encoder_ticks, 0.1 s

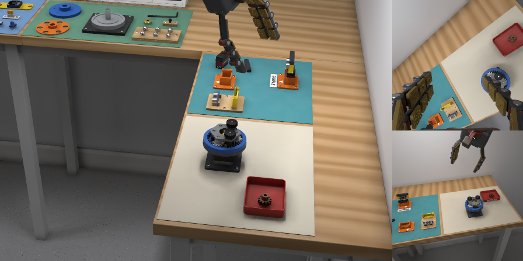R joints -20 20 35 69 1 30 54, 763 264 260, 41 15 -90, -50 -78 -36, 91. Torso joints 325. Camera 754 -922 849, -7 83 -56, 99 10 2
1825,2276,2447,2829,2058,2388,2667,91,325

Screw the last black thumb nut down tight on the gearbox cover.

1826,2219,2483,2869,2070,2250,2654,131,325
